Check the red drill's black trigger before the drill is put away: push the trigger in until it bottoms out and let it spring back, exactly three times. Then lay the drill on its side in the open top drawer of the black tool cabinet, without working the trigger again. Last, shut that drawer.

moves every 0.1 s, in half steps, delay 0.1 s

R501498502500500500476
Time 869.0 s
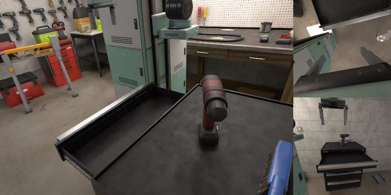C530 R448531482500600500438500422110e519433509

R505502494499498498500
R514506483496498495500
R524512463494496487500
R536518441490494480500
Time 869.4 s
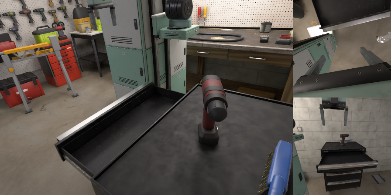C530 R450532478504600498439501421110e518434507

R547526421488490474500
R556530408484488469500
R560532400484488467500
R561532398483490465500
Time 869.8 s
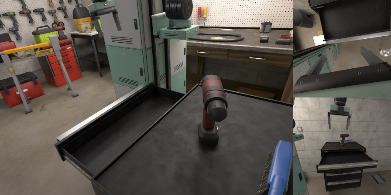C530 R460538460524597490446505416087e512438500

R563532397483490465500
R563530397483488465500
R561530398481488466500
R561530398481488466500
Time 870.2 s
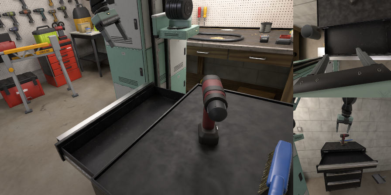C530 R473545438548586483455508411086e503447489

R560530400483490465500
R561528398483490465500
R563530399484490467500
R563530399484490469500
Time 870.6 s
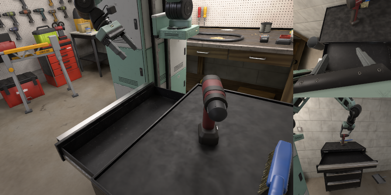C530 R485551417568571479464507407086e495460479

R561528406485490471500
R559528411486492473500
R558528415487492477500
R558526422489494478500
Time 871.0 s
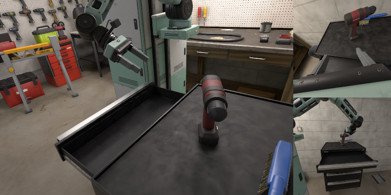C530 R497557398581555478471505404086e490476468

R556526424490494482500
R558526428491496484500
R560526429493496485500
R561528431494496487500
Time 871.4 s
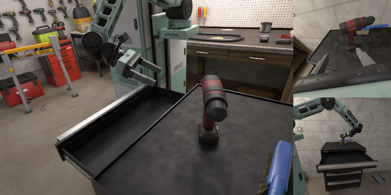C530 R507562385587544479475503403086e490487461

R561528433495496489500e528576454
R558528436495498489500
R549522447495498491500
R533516463496500493500
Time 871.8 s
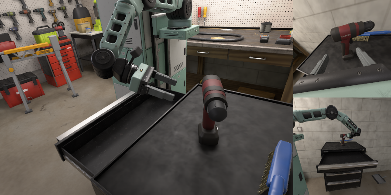C530 R520568370591536480479501402086e496506451

R519506480
hold
hold
hold
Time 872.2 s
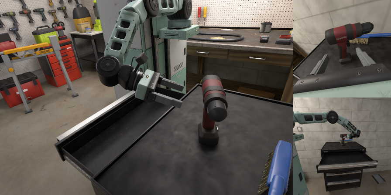C530 R522569367592534480478500402086e497510449

hold
hold
R499496504
hold
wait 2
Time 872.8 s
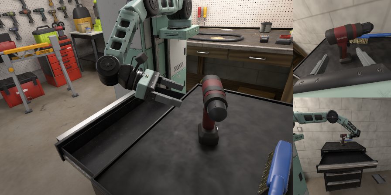C530 R522569367592534480478500402086e497510450

R515502500
R530508495500498500500
R551518489
R564526485498498501500
R573526484498498501500
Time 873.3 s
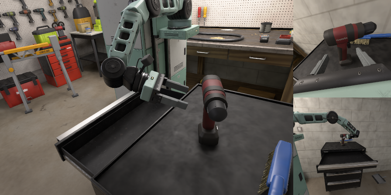C530 R529572365592534481479500402086e501511447

R571526485
R559522488
R550518491500500500500
R540512494
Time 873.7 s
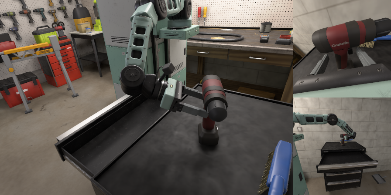C530 R541577362592534481480500402086e505514445

R530510495
R518504499
hold
hold
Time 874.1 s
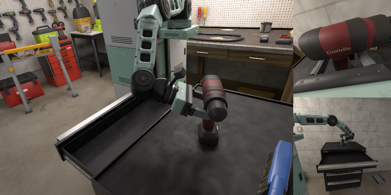C530 R547580361592534481480500402086e508515443

R499496502500500500460
R499498502500500500460
R499498504500500500460
R501498504
hold
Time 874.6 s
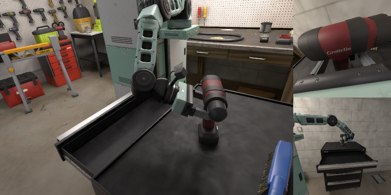C530 R547580361592534481480500402060e508515443

R501496502500500500483
hold
hold
hold
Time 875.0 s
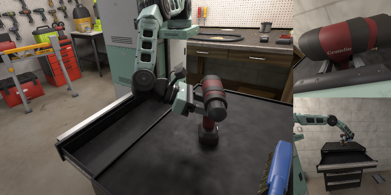C530 R548580361592534482480501402053e508515443

hold
hold
hold
R499498502498500501519
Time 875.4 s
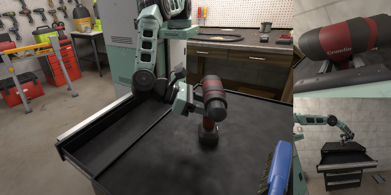C530 R548580361592534482480501402053e508515443

hold
hold
hold
hold
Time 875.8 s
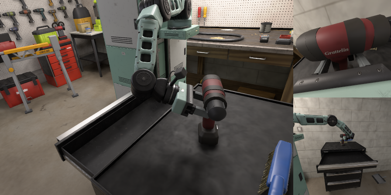C530 R547580361592534481480500402072e508515443

R501496504
R501496504500500500471
hold
R501498502
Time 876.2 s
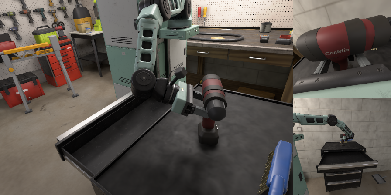C530 R547579361592534481480500402072e508515443

hold
hold
hold
hold
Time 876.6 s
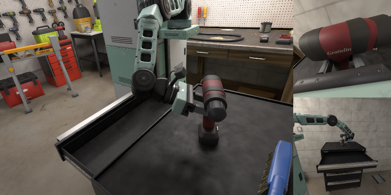C530 R547579361592534481480500402052e508515443

hold
R499498502498500501520
hold
hold
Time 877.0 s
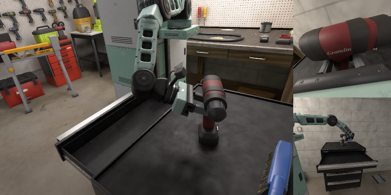C530 R547579361592534481480500402055e508515443

hold
R501498504
hold
hold
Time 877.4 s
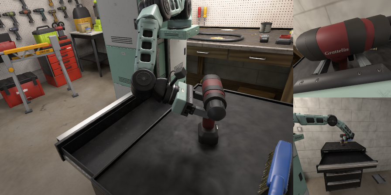C530 R547580361592534481480500402072e508515443

R501496502500500500471
hold
hold
hold
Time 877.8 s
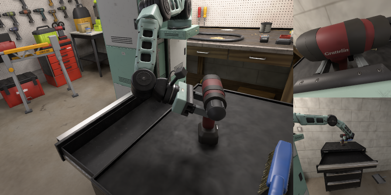C530 R548579361592534481480500402052e508515443

hold
hold
R499498502500500500534
hold
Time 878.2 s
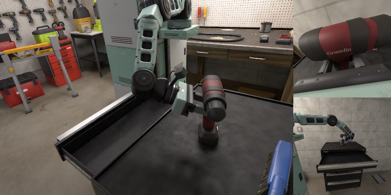C530 R548579361592534482480500402052e508515443

hold
hold
R499498502498500501500
hold
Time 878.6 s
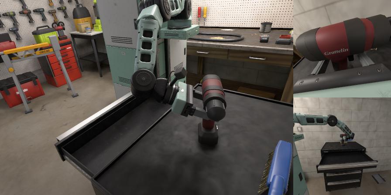C530 R547580361592534482480500402086e508515443

hold
R502502506502500499500
R502510508508500498500
R503522511513500496500
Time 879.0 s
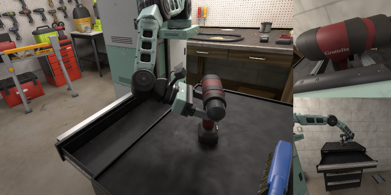C530 R547581361592534482480502402086e508516443

R502528514516500497500
R502528514516500497500
R502522514514500498500
R501514510508500498500
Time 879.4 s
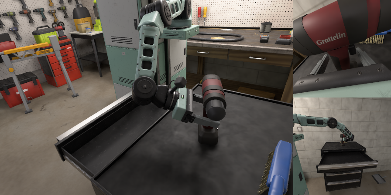C530 R548586363593534486480513403086e509521443

R500504506504500499500
hold
hold
hold
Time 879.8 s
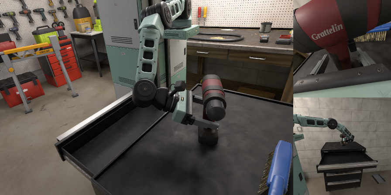C530 R548587364593534486480515403086e509522443

R499498502500500500460
R499498502500500500460
R501498504500500500460
hold
R501496502500500500460
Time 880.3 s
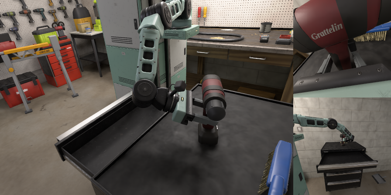C530 R548587364593534486480515403046e509522443

R499498502500500500460
R499498502498500501460
R501498504498500501460
R501498502498500501490
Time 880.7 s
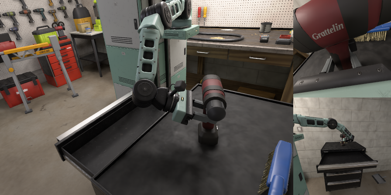C530 R548587364593534486480515403042e509522443

R501498502500500500490
R501498502500500500490
hold
R501494502
R499484504
R495468506
R492442507498500499500
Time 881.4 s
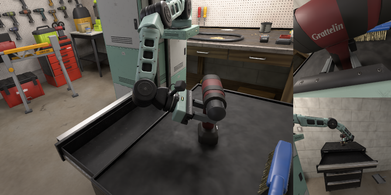C530 R548586364593534487480517403041e509520443

R488422508496500499500e492434509
R483412513496500501500e494424508
R479418519500500506500
R463436530505504515500
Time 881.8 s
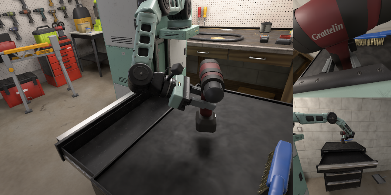C530 R545572366592536486479516403041e508505445

R449464539510506526500
R439488546512508532500
R439504546513508536500
R437516548514508538500
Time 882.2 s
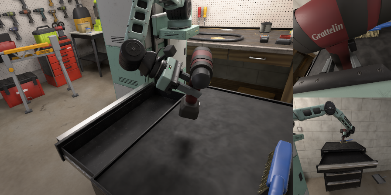C530 R534569374582556486470520407041e508488450

R439522546515508535500
R439528546515508535500
R438530544513508536500
R441528545513508536500
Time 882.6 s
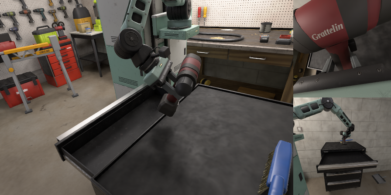C530 R522576383564576490459522411041e512480452

R439530546514510538500
R439528546513510536500e534482496
R439530546513508536500e535490491
R439528546513508536500
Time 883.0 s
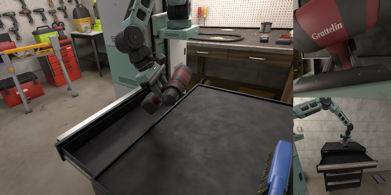C530 R510584392541591497448521417041e519476452

R437528546514508538500
R437526546513508536500
R439526546515508535500
R437526546515508535500
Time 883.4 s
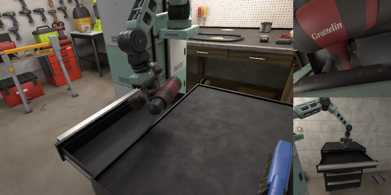C530 R497591401516598506438515423041e526477449

R439526548513508536500
R437526548513508536500
R439524546513508536500
R444522542512508534500
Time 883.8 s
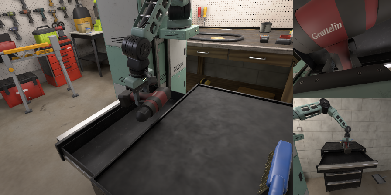C530 R485598411492598518431508428041e534483445

R452516535511506528500
R464508528506504521500e526532484
R474502518502502514500
hold
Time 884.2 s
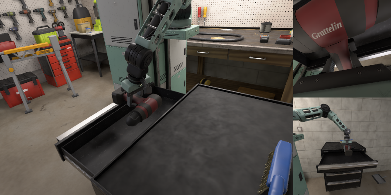C530 R478602416478594525427502431041e539489442

hold
R501492502
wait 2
R500492500496500499500
R500494500
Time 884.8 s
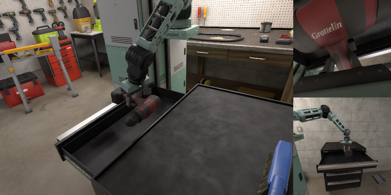C530 R477602417476594526427501431041e541490441

R501504502495500497500
R501520502
R501540502
R502554501496500499500
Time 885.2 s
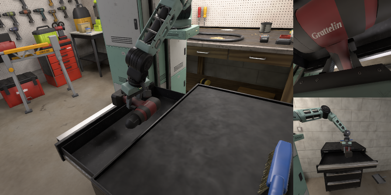C530 R477606417477594525427501431041e540492441

R502564501
R500566500
R500566500
R502558499
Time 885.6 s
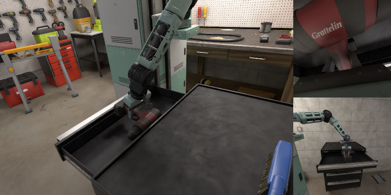C530 R477623417477594525427500431041e537505438

R501542502
R500526500
R502516499
R502512499
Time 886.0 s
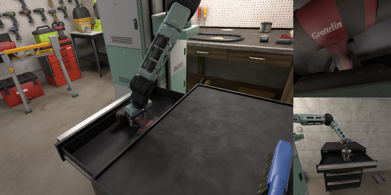C530 R477631417477594525427500431041e535512437

R501510502
R500506500
hold
R501494502496502499500
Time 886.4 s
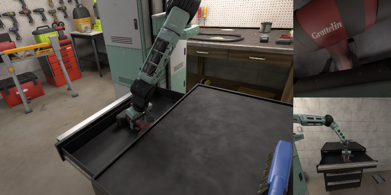C530 R477634417477594524428500431041e534514437

hold
hold
R501490502
hold
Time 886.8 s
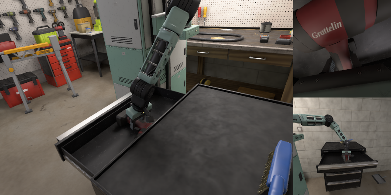C530 R477634417477594524427500432041e534513437

hold
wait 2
R500498500500500500529
hold
hold
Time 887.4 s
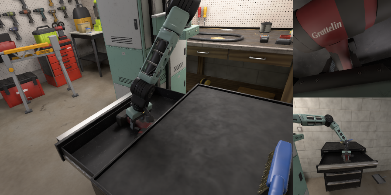C530 R477634417477594524427500432041e534514437

hold
hold
hold
R501492504
